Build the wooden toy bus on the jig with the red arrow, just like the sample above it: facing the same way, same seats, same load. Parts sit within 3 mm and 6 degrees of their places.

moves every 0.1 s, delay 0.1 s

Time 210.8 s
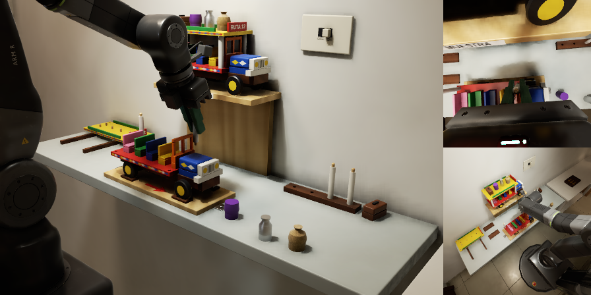C518 R486573494526592531576500435011e409469427

R499520500
R500514499
R500507499
R500504500
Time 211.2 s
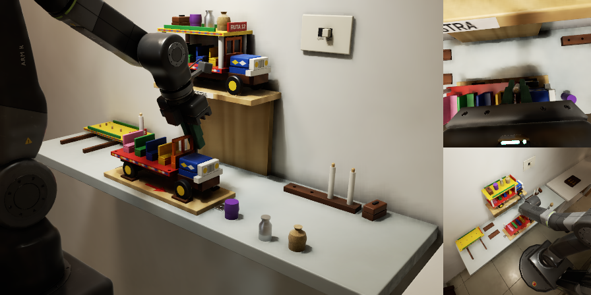C518 R486581494526592531576500435011e414470432

R499503500
hold
hold
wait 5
R499502500
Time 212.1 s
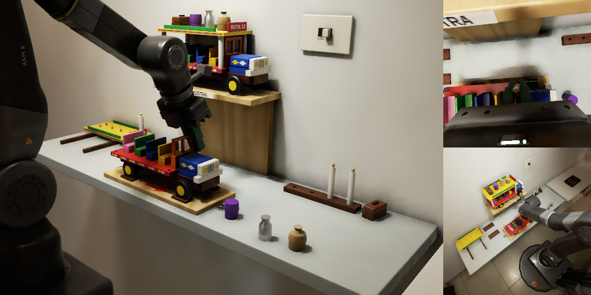C518 R486582494526592531576500435011e414470433

R499503500500500500514
R499502500500500500510
hold
hold
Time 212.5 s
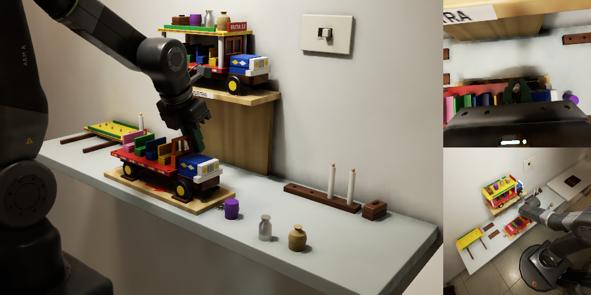C518 R486583494526592531576500435021e414470433

hold
hold
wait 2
R500490499
R500479499
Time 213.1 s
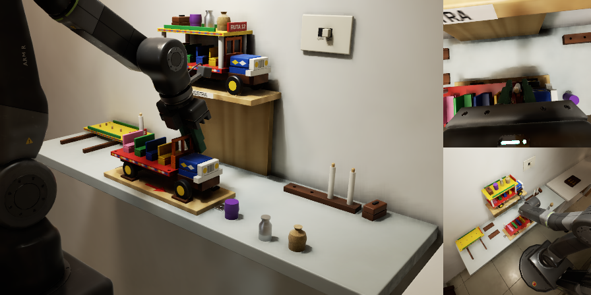C518 R486583494526592531576500435021e414470433

R499467499
R501458499
R506455494499501501500
R513460486499502501503
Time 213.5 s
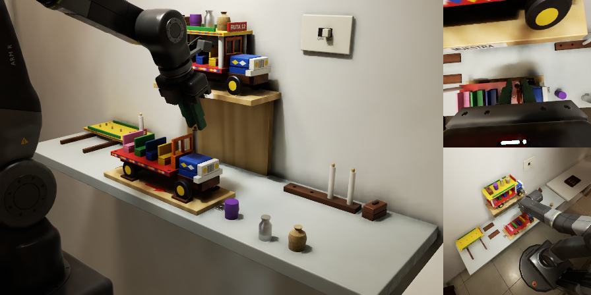C518 R487564492526592530575500434021e407469424

R523473475499504502500
R532488466498505502500
R542502464498506502500
R548511467497507503500
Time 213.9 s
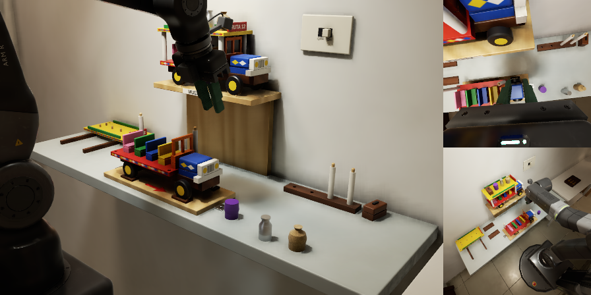C518 R501557479525593527571501429024e408469426

R553516476497506503500
R556518485498506502500
R557519491498506501500
R558519495498505501500
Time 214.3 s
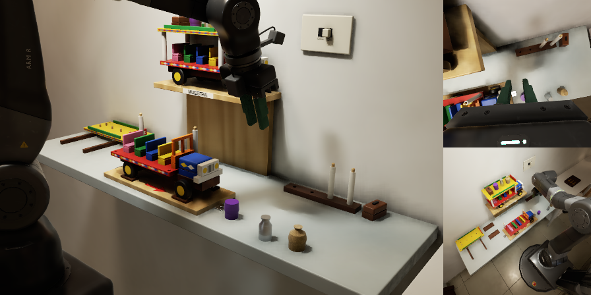C518 R521564472523595522565502424024e423470434

R558519499498505501500
R557520501498505501500
R553520503498505501500
R547519504498504500500
